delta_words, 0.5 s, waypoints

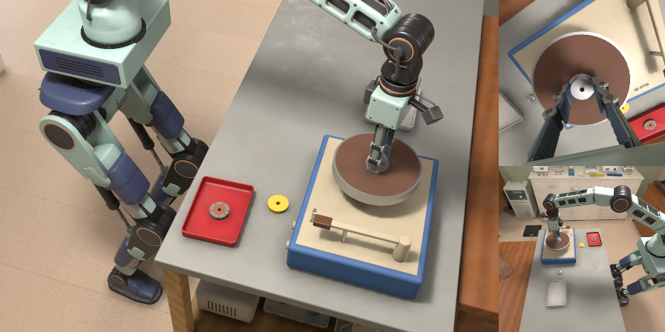R 269 873 804, 0 100 -1, -53 0 -85, 36. Base. Camera 1822, 1 75 66, 100 -1 0

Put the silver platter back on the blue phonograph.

R left 1 down 10 tipaway 0 close 8 B500500500
